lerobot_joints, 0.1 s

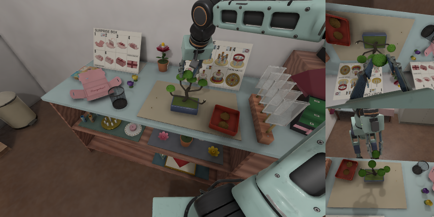R joints -110 -35 -80 105 -50 64 38, 542 15 288, 42 1 -91, -4 100 -1, 48. Torso joints 329. Camera 0 134 617, 70 -1 -72, -1 -100 0
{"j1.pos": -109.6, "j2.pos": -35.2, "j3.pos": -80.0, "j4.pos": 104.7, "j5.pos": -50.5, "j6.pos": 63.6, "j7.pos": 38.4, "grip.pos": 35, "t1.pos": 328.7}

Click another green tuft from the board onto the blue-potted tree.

{"j1.pos": -103.3, "j2.pos": -36.7, "j3.pos": -78.4, "j4.pos": 104.8, "j5.pos": -51.2, "j6.pos": 65.2, "j7.pos": 36.9, "grip.pos": 27, "t1.pos": 329.6}
